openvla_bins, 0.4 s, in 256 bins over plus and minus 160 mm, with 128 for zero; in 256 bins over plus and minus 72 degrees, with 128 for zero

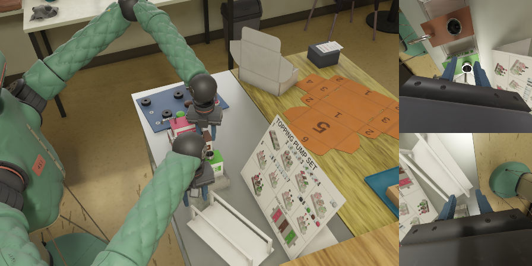R -12 192 1095, 6 73 68, -95 26 -20, 46. L 25 11 1315, 7 74 67, 98 8 -18, 39. Camera 1082, -6 -73 -68

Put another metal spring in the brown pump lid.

128 128 128 128 128 128 106 116 71 179 128 128 128 90
